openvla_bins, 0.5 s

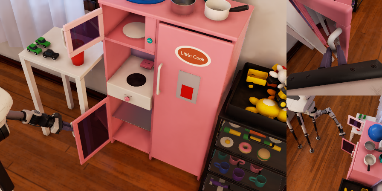R -412 186 1848, 78 31 54, 21 69 -69, 15. Camera 1833, 2 -71 -70

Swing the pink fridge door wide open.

129 129 127 128 128 128 55
